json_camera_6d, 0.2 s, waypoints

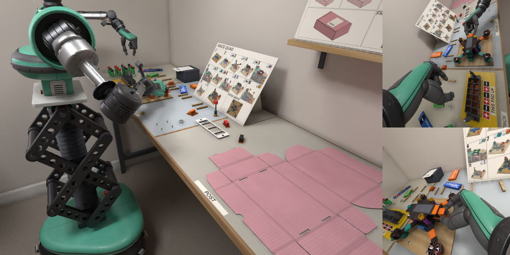R -197 -192 1292, -40 13 91, 87 -25 42, 6, tips 15 32 124, 15 62 125, 7 45 62, -10 42 56, -22 41 51. L -359 -438 1490, 1 88 47, -92 -17 35, 21, tips 15 -22 125, 16 -72 125, 6 -44 75, -10 -40 66, -21 -39 60. Base. Camera 494, -1 -88 -47
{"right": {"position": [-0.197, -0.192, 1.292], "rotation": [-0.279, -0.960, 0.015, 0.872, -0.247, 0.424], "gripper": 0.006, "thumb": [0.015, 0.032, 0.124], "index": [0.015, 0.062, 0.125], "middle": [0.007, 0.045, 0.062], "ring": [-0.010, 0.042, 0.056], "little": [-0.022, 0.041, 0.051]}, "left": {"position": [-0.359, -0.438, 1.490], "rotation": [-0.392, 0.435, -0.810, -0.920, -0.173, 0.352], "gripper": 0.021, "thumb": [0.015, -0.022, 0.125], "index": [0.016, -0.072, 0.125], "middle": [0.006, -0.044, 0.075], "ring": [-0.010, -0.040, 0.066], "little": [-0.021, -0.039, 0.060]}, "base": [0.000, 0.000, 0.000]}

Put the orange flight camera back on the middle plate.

{"right": {"position": [-0.201, -0.196, 1.298], "rotation": [-0.279, -0.960, 0.016, 0.872, -0.246, 0.423], "gripper": 0.000, "thumb": [0.016, 0.040, 0.122], "index": [0.016, 0.054, 0.123], "middle": [0.007, 0.045, 0.062], "ring": [-0.011, 0.042, 0.056], "little": [-0.021, 0.040, 0.052]}, "left": {"position": [-0.359, -0.438, 1.490], "rotation": [-0.392, 0.435, -0.810, -0.920, -0.173, 0.352], "gripper": 0.021, "thumb": [0.016, -0.022, 0.125], "index": [0.015, -0.071, 0.125], "middle": [0.005, -0.044, 0.075], "ring": [-0.010, -0.040, 0.067], "little": [-0.021, -0.039, 0.060]}, "base": [0.000, 0.000, 0.000]}
